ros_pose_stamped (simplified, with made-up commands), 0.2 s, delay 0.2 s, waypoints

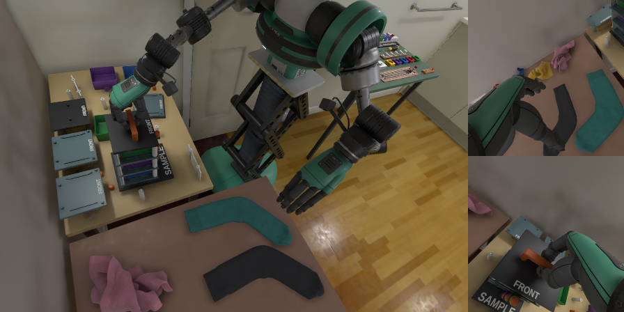R 620 9 1059, 0 0 -100, 99 -16 0, 4, tips 18 37 123, 23 58 126, 8 55 125, -10 43 56, -22 41 51. L 383 431 1108, 0 0 -100, -100 0 0, 96, tips 15 12 123, 21 -106 124, 4 -106 126, -13 -107 122, -28 -104 102. Base. Camera 752 502 1599, -47 -38 -80, -78 60 18
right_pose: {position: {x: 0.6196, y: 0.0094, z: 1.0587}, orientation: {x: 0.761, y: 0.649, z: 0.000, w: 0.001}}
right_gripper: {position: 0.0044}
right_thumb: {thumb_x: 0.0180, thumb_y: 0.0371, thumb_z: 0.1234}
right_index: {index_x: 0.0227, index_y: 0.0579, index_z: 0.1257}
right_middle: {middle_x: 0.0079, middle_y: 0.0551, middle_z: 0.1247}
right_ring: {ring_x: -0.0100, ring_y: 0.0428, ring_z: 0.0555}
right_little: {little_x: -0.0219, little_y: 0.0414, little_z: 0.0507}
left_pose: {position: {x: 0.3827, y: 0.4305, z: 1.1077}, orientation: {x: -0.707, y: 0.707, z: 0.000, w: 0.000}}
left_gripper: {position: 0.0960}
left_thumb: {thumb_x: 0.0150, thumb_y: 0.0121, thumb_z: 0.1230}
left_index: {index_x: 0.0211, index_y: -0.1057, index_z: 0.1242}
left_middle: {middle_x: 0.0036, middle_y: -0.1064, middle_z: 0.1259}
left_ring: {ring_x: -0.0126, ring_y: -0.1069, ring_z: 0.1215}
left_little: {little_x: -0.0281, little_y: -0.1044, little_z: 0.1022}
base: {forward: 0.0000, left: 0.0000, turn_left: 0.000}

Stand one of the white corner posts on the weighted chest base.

right_pose: {position: {x: 0.6015, y: 0.0054, z: 1.0652}, orientation: {x: 0.763, y: 0.646, z: 0.002, w: 0.000}}
right_gripper: {position: 0.0000}
right_thumb: {thumb_x: 0.0204, thumb_y: 0.0663, thumb_z: 0.1092}
right_index: {index_x: 0.0206, index_y: 0.0409, index_z: 0.1183}
right_middle: {middle_x: 0.0046, middle_y: 0.0390, middle_z: 0.1145}
right_ring: {ring_x: -0.0102, ring_y: 0.0424, ring_z: 0.0559}
right_little: {little_x: -0.0211, little_y: 0.0406, little_z: 0.0515}
left_pose: {position: {x: 0.3804, y: 0.4304, z: 1.1085}, orientation: {x: -0.707, y: 0.707, z: 0.000, w: 0.000}}
left_thumb: {thumb_x: 0.0150, thumb_y: 0.0120, thumb_z: 0.1231}
left_middle: {middle_x: 0.0037, middle_y: -0.1060, middle_z: 0.1258}
base: {forward: 0.0005, left: -0.0005, turn_left: 0.000}
